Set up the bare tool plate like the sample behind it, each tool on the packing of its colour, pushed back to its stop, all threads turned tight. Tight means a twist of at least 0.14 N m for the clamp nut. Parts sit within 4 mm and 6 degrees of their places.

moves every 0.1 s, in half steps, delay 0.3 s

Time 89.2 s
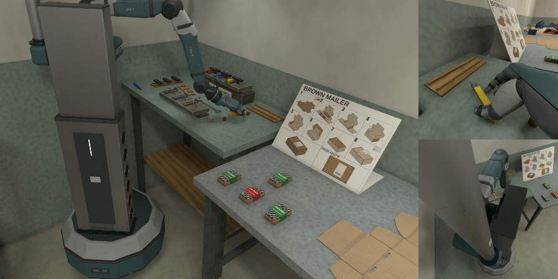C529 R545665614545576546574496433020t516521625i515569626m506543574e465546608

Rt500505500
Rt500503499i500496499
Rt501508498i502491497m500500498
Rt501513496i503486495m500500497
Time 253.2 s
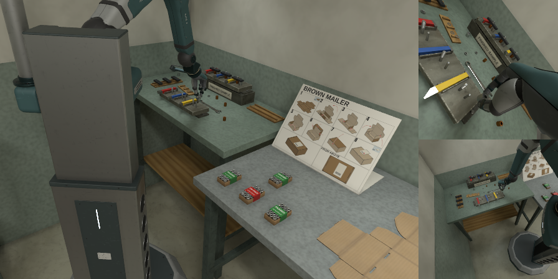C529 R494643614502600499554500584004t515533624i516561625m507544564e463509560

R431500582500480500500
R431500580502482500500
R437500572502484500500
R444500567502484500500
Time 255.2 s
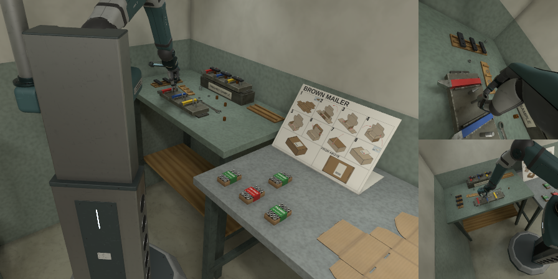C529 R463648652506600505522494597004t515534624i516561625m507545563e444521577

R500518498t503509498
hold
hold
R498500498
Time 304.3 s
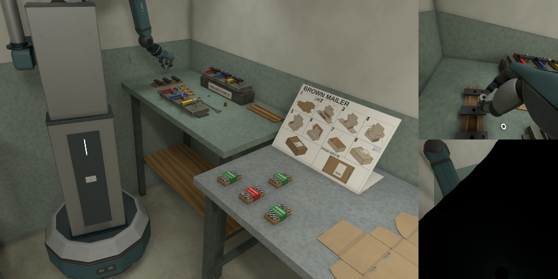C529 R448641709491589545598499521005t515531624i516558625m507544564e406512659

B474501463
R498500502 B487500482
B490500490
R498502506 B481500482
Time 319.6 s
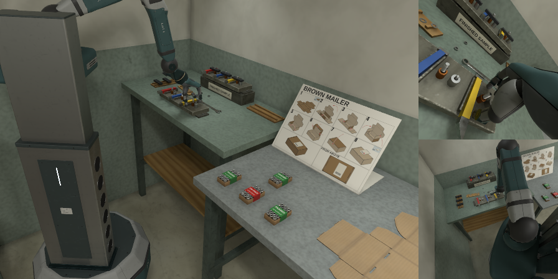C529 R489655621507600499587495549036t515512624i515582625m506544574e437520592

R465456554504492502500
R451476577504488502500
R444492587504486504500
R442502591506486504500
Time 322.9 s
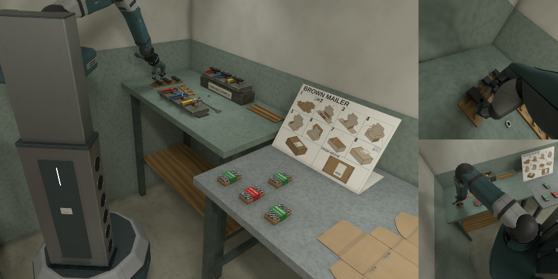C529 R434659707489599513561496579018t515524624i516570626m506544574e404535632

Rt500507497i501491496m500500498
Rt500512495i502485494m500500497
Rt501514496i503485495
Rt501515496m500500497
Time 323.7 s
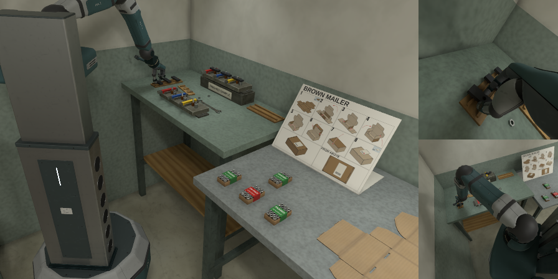C529 R434661707489599513561496579009t515529624i516561625m506544571e404537632

Ri501486495m500500497
hold
Rt502515496m500500497
hold
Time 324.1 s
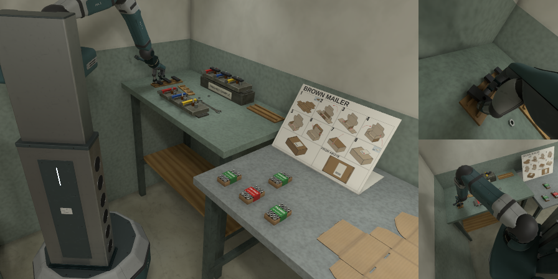C529 R434661707489599513561496579009t515529624i517561625m506544567e404537632

Rm500501497
hold
hold
R500490500
R500476500
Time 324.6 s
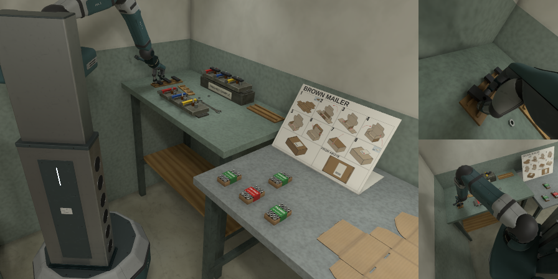C529 R434661707489599513561496579009t515529624i515561625m506545564e404537632

R502456498
R504440492498500500500
R514436473498500498500
R525442449496502496500
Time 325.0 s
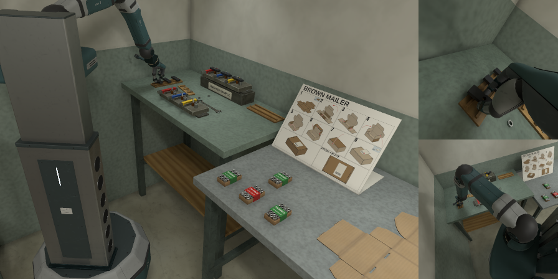C529 R434659707489599513561496579009t515529624i515561625m506545562e404535632

R537464428496504496500
R545486417494504494500
R548498413492504494500
R548500411492506494500
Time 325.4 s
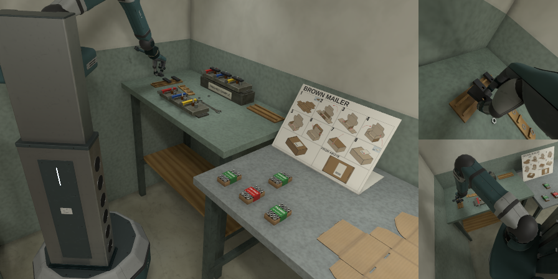C529 R437647701491599512562496579009t515529624i515561625m506545562e404523627

R548498411494506494500
R546500413494506494500
R543500423494506496500
R538500432494506498500
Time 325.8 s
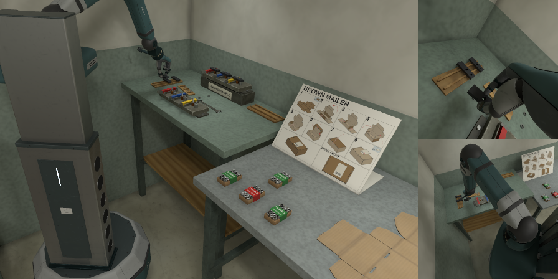C529 R446645683496600508564496576009t515529624i515561625m506545562e410516620

R532498444494506498500
R525498453496504498500
R518500467498502498500
R513500479498502498500
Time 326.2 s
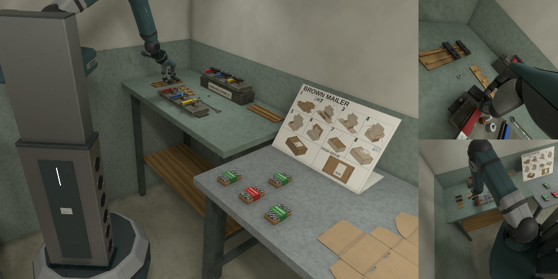C529 R455645666500600504568497573009t515529624i515561625m506545562e415513613

R507500488
Rt503515496
hold
hold
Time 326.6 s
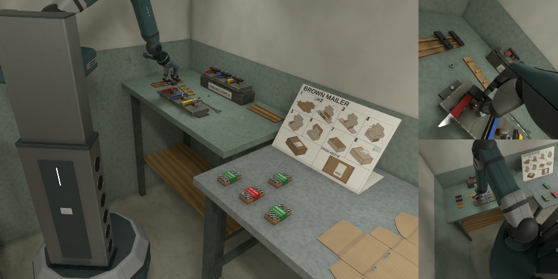C529 R459645659502600502569497572009t515529624i515561625m506545562e418512610

R502508502498500502500
R502516502496500504500
R500516502
R500512500
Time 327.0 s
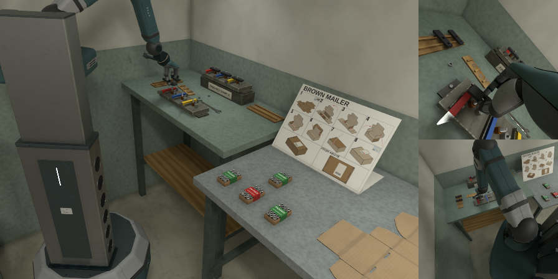C529 R459645658502600502570497572009t516529624i515561625m506545562e418512610

R500506500
hold
hold
R500502500498496498500
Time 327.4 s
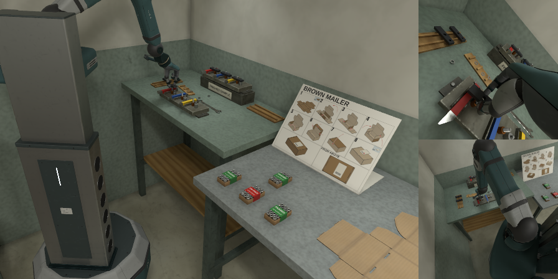C529 R459648659500600500570500572009t516529624i515561625m506545562e419514611

R500506500496492498500
R498512500496494498500
R498514500
R500512500
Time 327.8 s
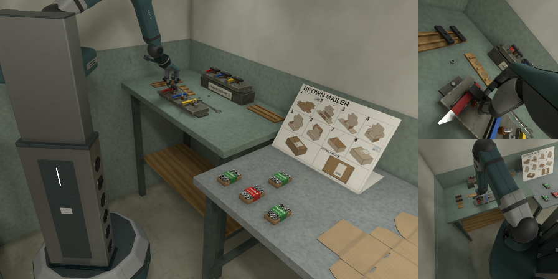C529 R459649659501600500569500573009t516529624i515561625m506545562e419515611

R500510500
hold
hold
hold
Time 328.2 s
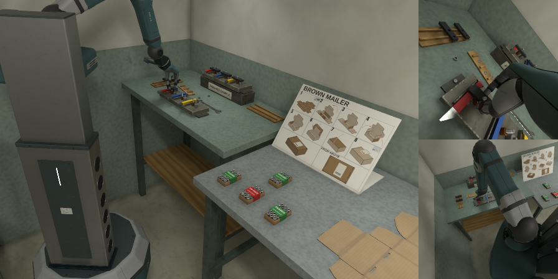C529 R459652659502600498567500575009t516529624i515561625m506545562e420517612

R500500500t501508498i501493498
Rt499500500i500499500
Rt500498500i500502500
Rt500496500i500504500
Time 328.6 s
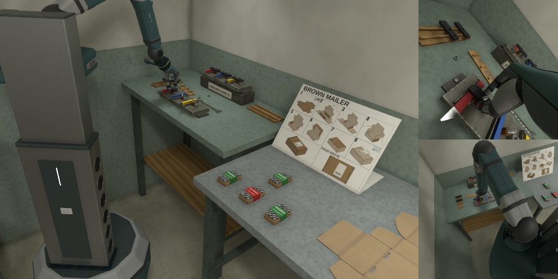C529 R459652659502600498567500574009t516529624i515561625m506545562e420517613

Rt500490500i500512500m500500502
Rt500483500i500520500m500497504
Rt500487500i500516500m500500507
Rt500493500m500500506
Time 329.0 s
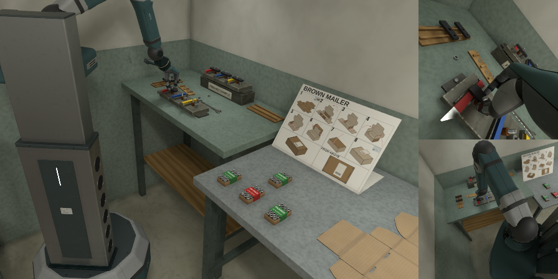C529 R459652659502600498567500574013t516526624i515563625m506545562e420517613

Ri500502500m500500506
Rm500499505
hold
Rm500500502
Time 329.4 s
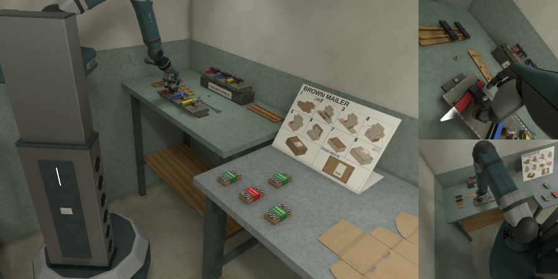C529 R459652659502600498567500574036t515512624i515582625m506544569e420517613

hold
hold
R500494500
R500484500
R497474512500498500500
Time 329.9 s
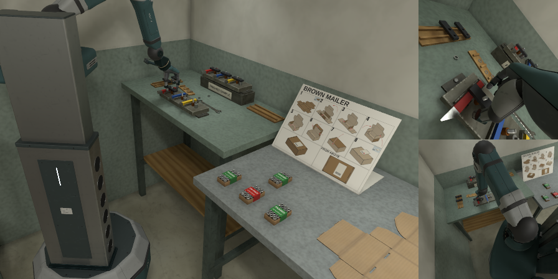C529 R459652659502600498567500574036t515512624i515582625m506543574e420517613

R492472532502498502500
R486476557504496502500
R481488579506496504500
R478496593506496504500
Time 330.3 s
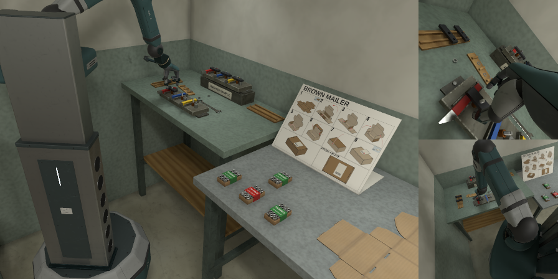C529 R459649660502600499566500575036t515512624i515582625m506543574e419515612

R476500599506496504500
R476500599508496504500
R476500599508498504500
R476500599508498504500
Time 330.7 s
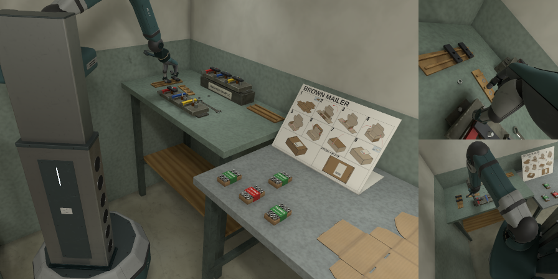C529 R455646678498600502564499577036t515512624i515582625m506543574e415516617

R476500597508498504500
R476502591508498504500
R479506581506500504500
R484514563506500504500
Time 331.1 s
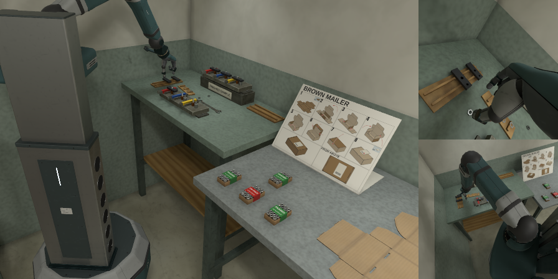C529 R450646699494600507562498578036t515512624i515582625m506543574e410524624

R489526541
R495530522
R498526508
R498516500
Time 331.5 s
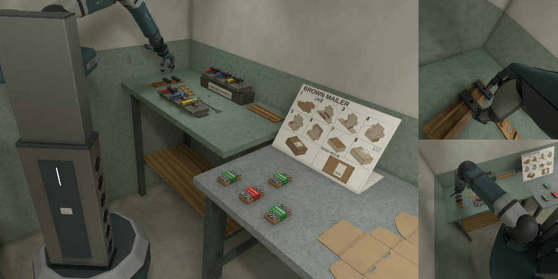C529 R446649714491599510562497578036t515512624i515582625m506543574e407533630

R500506500
hold
hold
hold
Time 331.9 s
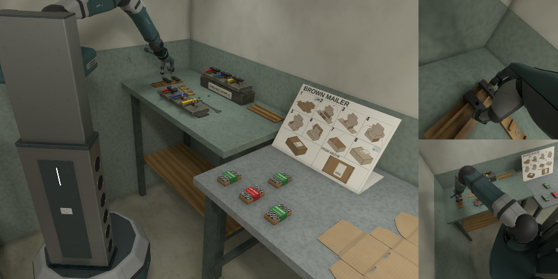C529 R446653716491599511562497578036t515512624i515582625m506543574e407539631

R498510498t500512500i500488500
R498520498
R498528498t500511500i500488500
R498530500t500510500i500487500
R498526500t499510500i500488500
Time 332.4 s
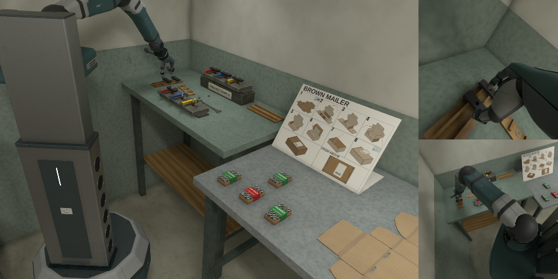C529 R446654716491599511562497578033t515514625i515580626m506543574e407540631

R500518500t500510500i500494500
R500510500t500501500
Rt500505498i501492498
R500502500t500510496i502485495m500500497
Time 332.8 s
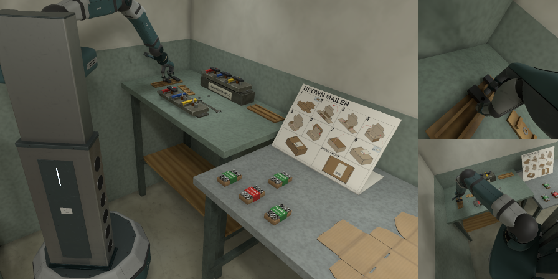C529 R445660716491599511562497578011t515528625i515563626m506543574e407545632

Rt501515495i503482494
Rm500500497
Rt502517495m500500497
Rm500500497
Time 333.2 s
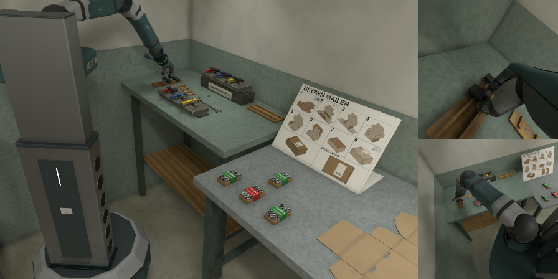C529 R446661716491599511562497578009t515529624i515562626m506543573e407546632

Rm500500497
hold
Rm500500497
hold
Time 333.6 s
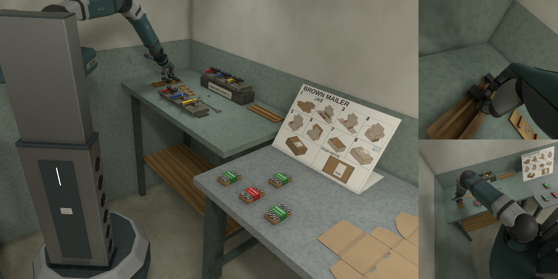C529 R445661716491599511562497578008t515529624i516561625m506544569e407546632

hold
Rm500500497
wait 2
R500488500m500501499
R504478496
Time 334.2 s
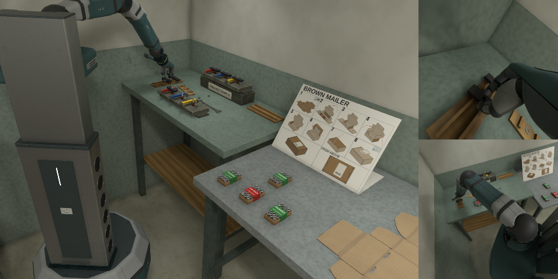C529 R445661716491599511562497578008t515529624i516561625m506544565e407546632

R515468479500502498500
R530464462500506498500
R546466443498510500500
R557470429498512500500
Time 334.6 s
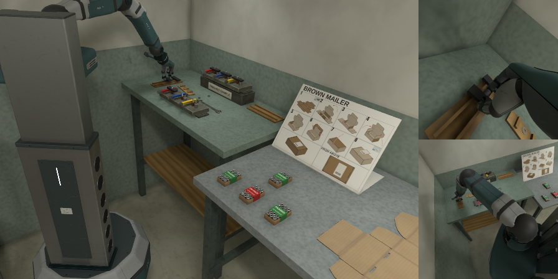C529 R446659715491599511562497578009t515529624i516561625m506545563e407544632

R559472424498512498500
R561472422498514498500
R561472422498514500500
R563472422498514500500
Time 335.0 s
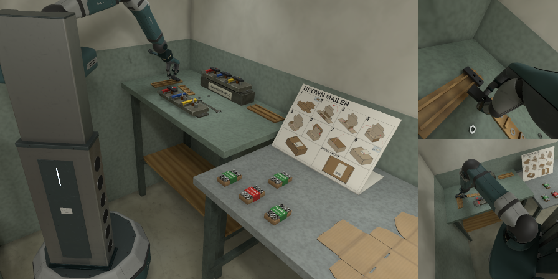C529 R456652702493599511568496574009t515529624i516561625m506545563e412534627

R557474429498512498500
R550478437498510498500
R541482448498510500500
R535484458498508500500
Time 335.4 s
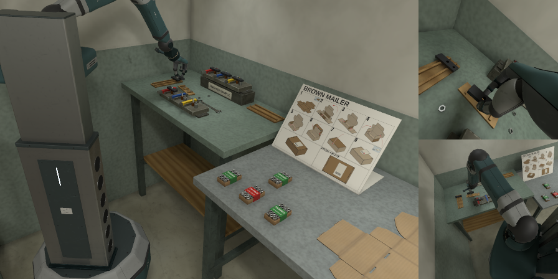C529 R469646686495599511575496566009t515529624i516561625m506545563e418525619

R524490469498504500500
R515494479498504500500
R509496491
hold
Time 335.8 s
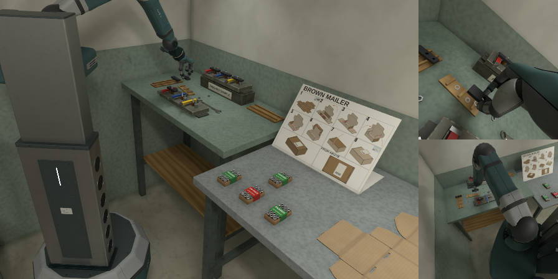C529 R477642676496599510579496561009t515529624i516561625m506545563e422520613

hold
hold
B498500504
B494500515
B488500533
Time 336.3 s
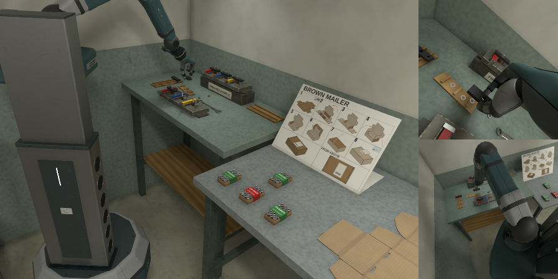C529 R479642674496599510580497560009t515529624i516561625m506545563e422520612

R496498500 B482499552
B477498567
R496498500 B473498577
B471497582
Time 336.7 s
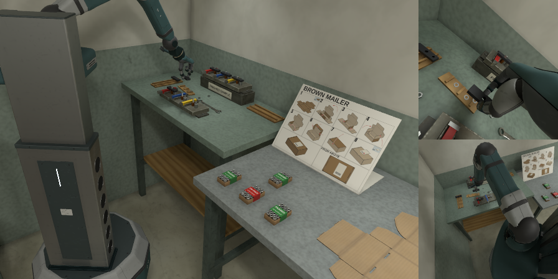C529 R475642675496599510578497563009t515529624i516561625m506545563e420520611

B472497583
B474497577
B477497565
R502500502500500500500 B482498551
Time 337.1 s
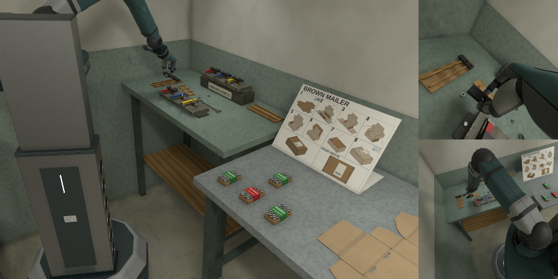C529 R448642682494599509565497576009t515529624i516561625m506545563e407520609

B488498534
R500500500 B494498515
R502502500 B489498503
Rt503516496 B476499499
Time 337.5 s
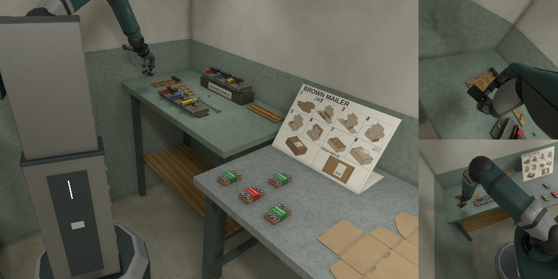C529 R422641685493599508550497587009t515529624i516561625m506545563e395520606

B460499501
R502492492 B453498504
B455498504
B467499501
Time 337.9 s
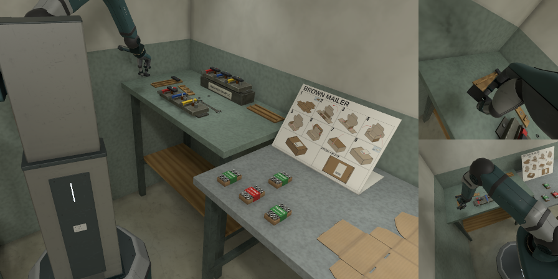C529 R419642682493600507547497588009t515529624i516561625m506545563e395520601

B484499498
hold
hold
hold
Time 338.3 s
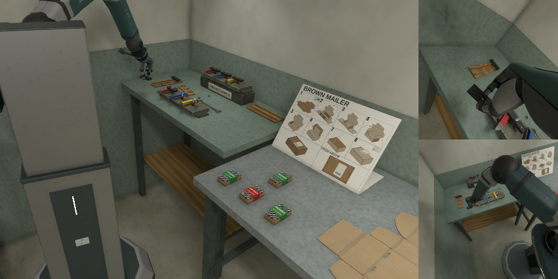C529 R425641664492599508546497589009t516529624i516561625m506545563e401519585

hold
hold
hold
R500488500 B500500500
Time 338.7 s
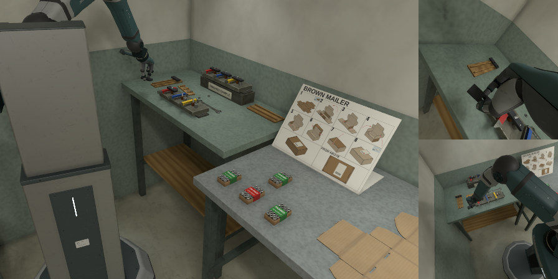C529 R425642664493599507546497589009t516529624i516561625m506545563e401520584

R504476496
R523474487500504500500
R543482479500508500500
R566496466498512498500
